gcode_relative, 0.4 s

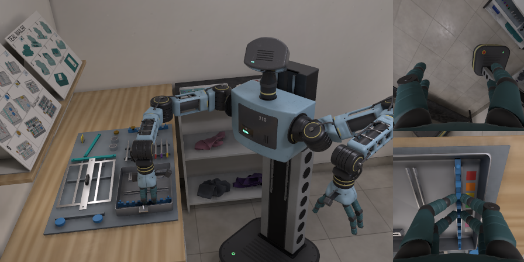R 571 -129 40, 3 0 -100, 62 79 2, 2, tips 19 -9 130, 19 9 131, -19 10 131, -19 -8 130. L 252 441 110, 0 0 -100, 0 -100 0, 112, tips 19 66 131, 19 -66 131, -19 -66 131, -19 66 131. Base. Camera 1131 837 980, -55 -66 -51, -74 67 -6

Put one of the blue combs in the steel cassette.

T1 G91 G1 X0.1 Y-0.1 Z-3.2 A0.8 B1.4 C0.0 S0.0
